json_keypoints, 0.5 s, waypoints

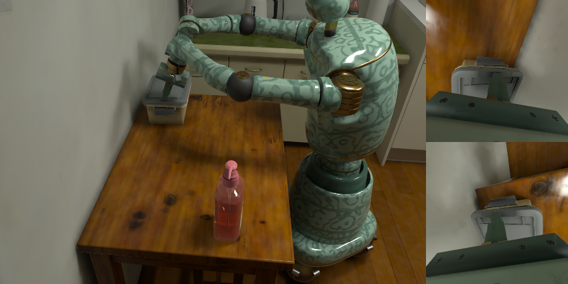R 723 -158 891, 36 1 -93, -93 1 -36, 0. L 721 46 892, 35 2 -94, 94 1 35, 0. Base. Camera 460 1267 1618, 5 -79 -60, -100 -7 1
{"right": {"points": [680.0, -159.8, 1003.0, 732.4, -158.5, 894.6, 713.7, -158.2, 887.4]}, "left": {"points": [678.3, 43.9, 1004.6, 730.0, 45.9, 895.9, 711.3, 45.8, 888.8]}, "base": [0.0, 0.0, 0.000]}

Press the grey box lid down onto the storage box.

{"right": {"points": [679.4, -159.0, 981.0, 731.8, -157.5, 872.5, 713.1, -157.2, 865.4]}, "left": {"points": [677.8, 42.7, 982.1, 729.6, 44.7, 873.4, 710.8, 44.6, 866.3]}, "base": [0.0, -0.1, 0.000]}
